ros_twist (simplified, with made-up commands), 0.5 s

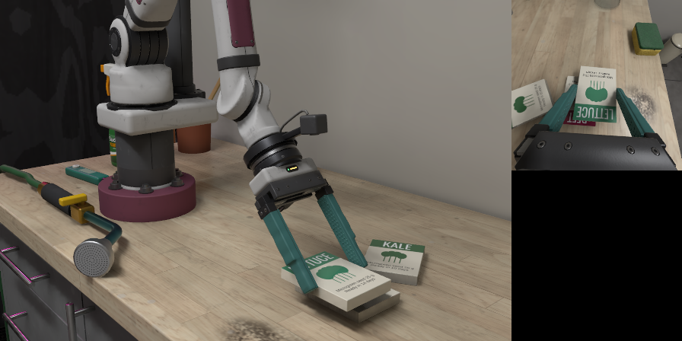R 466 -19 958, 67 1 -75, 0 -100 -1, 74. Camera 896 -489 1258, -74 61 -27, 64 77 -1

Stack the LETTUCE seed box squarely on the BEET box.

twist: {linear: {x: -0.009, y: 0.028, z: 0.000}, angular: {x: -0.01, y: 0.00, z: 0.00}}
gripper: {position: 0.073}
